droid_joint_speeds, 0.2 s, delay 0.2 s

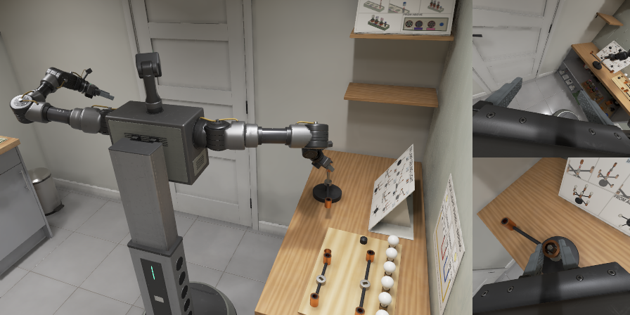R joints 85 74 -115 94 -35 -38 -41, 538 -642 173, 52 -42 -74, -63 -78 0, 30. L joints 66 110 -46 112 -49 43 -92, 389 508 519, 59 -59 -56, -64 -76 13, 110. Torso joints 871. Base. Camera -1117 -815 1186, 80 33 -50, 35 -94 -5

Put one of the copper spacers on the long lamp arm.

[-0.27, -0.15, -0.06, -0.22, 0.35, 0.03, -0.04, 0.81, 0.00, 0.00, 0.00, 0.00, 0.00, 0.00, 0.00, 0.00, 0.000, 0.000, 0.000, 0.00]
